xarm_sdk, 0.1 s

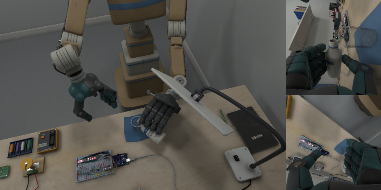R 646 -308 185, 20 14 -97, -57 82 0, 84, tips 0 -56 180, 43 53 184, 14 53 184, -14 53 184, -43 53 184. L 752 -101 99, 70 -72 -6, -11 -2 -99, 48, tips 0 40 180, 43 -35 184, 14 -35 184, -14 -35 184, -43 -35 184. Camera 1085 -176 875, -55 8 -83, 23 97 -5
right.set_servo_cartesian([645.8, -307.8, 184.6, 180.0, 14.3, -145.4])
right.set_gripper_position(457)
right.move_thumb(0.0, -56.4, 180.3)
right.move_index(42.7, 53.4, 183.6)
right.move_middle(14.2, 53.4, 183.6)
right.move_ring(-14.2, 53.4, 183.6)
right.move_little(-42.7, 53.4, 183.6)
left.set_servo_cartesian([752.2, -101.3, 98.9, -93.5, -5.1, -135.5])
left.set_gripper_position(263)
left.move_thumb(0.0, 39.5, 180.1)
left.move_index(42.7, -34.7, 183.5)
left.move_middle(14.2, -34.7, 183.5)
left.move_ring(-14.2, -34.7, 183.5)
left.move_little(-42.7, -34.7, 183.5)

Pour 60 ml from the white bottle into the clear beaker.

right.set_servo_cartesian([645.8, -307.9, 184.5, 180.1, 14.2, -145.4])
right.set_gripper_position(461)
right.move_thumb(0.0, -57.7, 180.3)
right.move_index(42.7, 53.2, 183.5)
right.move_middle(14.2, 54.2, 183.5)
right.move_ring(-14.2, 53.2, 183.5)
right.move_little(-42.7, 53.2, 183.5)
left.set_servo_cartesian([751.9, -102.2, 99.7, -93.5, -4.6, -136.0])
left.set_gripper_position(183)
left.move_thumb(0.0, 29.6, 178.1)
left.move_index(42.7, -29.9, 182.5)
left.move_middle(14.2, -29.9, 182.5)
left.move_ring(-14.2, -29.9, 182.5)
left.move_little(-42.7, -29.9, 182.5)
